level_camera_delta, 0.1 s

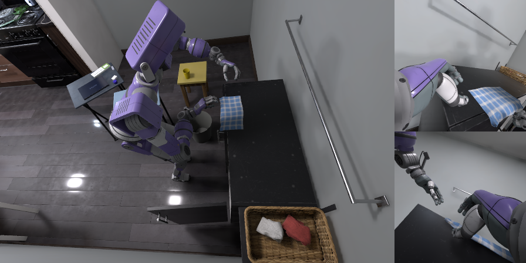R -31 945 796, 89 35 29, 33 -94 10, 46, tips 15 16 124, 21 77 125, 4 77 125, -13 78 122. L 94 883 928, 1 54 -84, -96 25 15, 40, tips 15 -19 124, 21 -74 125, 4 -75 125, -12 -75 122. Base. Camera 1750, -13 84 52, 99 15 0

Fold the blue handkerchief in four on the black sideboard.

R502503509501499499499t500499500i500500500m500500500 L505498498497505502501t500501500i500500499m500501500r500499500 B500500500
